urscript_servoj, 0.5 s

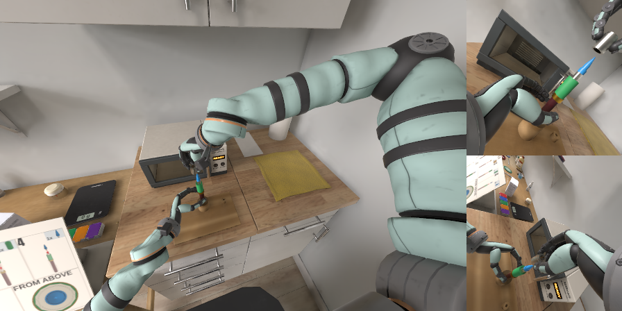R joints 117 57 -97 121 -117 52 -134, 433 -22 363, 3 2 -100, 76 65 3, 11, tips 12 27 105, 19 53 104, 4 50 101. L joints 16 25 -43 115 -10 -27 137, 437 -23 225, 26 -96 -7, -97 -26 0, 33, tips 13 -16 105, 17 -62 106, 4 -62 106. Torso joints 297. Base. Camera 114 -26 674, 71 -24 -66, -30 -95 2
servoj([2.0482, 0.9928, -1.7009, 2.1058, -2.0392, 0.9103, -2.3432]) # right
rq_move(219) # right
set_thumb([0.012, 0.027, 0.105]) # right
set_index([0.019, 0.053, 0.104]) # right
set_middle([0.004, 0.050, 0.101]) # right
servoj([0.2748, 0.4384, -0.7483, 2.0076, -0.1813, -0.4782, 2.3907]) # left
rq_move(151) # left
set_thumb([0.013, -0.016, 0.105]) # left
set_index([0.017, -0.062, 0.106]) # left
set_middle([0.004, -0.062, 0.106]) # left
set_torso([0.297])
set_base([0.000, 0.000, 0.0000])

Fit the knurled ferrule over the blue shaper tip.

servoj([2.0485, 0.9925, -1.7007, 2.1068, -2.0403, 0.9110, -2.3414]) # right
rq_move(255) # right
set_thumb([0.012, 0.037, 0.103]) # right
set_index([0.018, 0.049, 0.102]) # right
set_middle([0.003, 0.046, 0.098]) # right
servoj([0.2792, 0.4340, -0.7489, 2.0028, -0.1801, -0.4796, 2.3898]) # left
set_thumb([0.012, -0.017, 0.105]) # left
set_index([0.017, -0.061, 0.106]) # left
set_base([0.000, 0.000, 0.0001])
